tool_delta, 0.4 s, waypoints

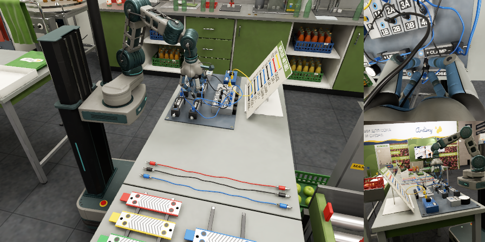R 55 604 1125, 10 97 21, -93 16 -33, 33, tips 0 -26 157, 27 0 157, 0 26 157, -26 0 158. Base. Camera 1584, 0 59 81, 100 1 0

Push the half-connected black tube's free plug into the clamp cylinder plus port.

R493497493499502499501t500500500i500500500m500500500r500500500 B500500500
